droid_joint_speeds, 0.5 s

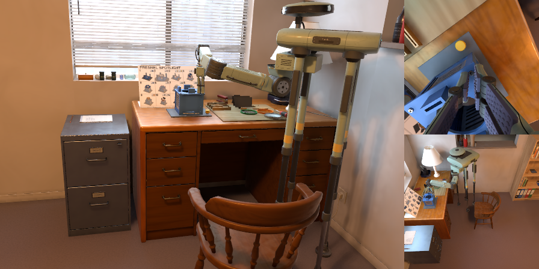R joints -45 103 78 101 75 99 114, 712 -57 164, 0 0 -100, -13 99 0, 8. Torso joints 603. Base. Camera -252 1900 576, 41 -86 -31, -89 -45 5

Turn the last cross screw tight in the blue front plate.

[0.00, 0.00, 0.00, 0.00, 0.00, 0.00, 0.00, 0.84, 0.000, 0.000, 0.000, 0.000]
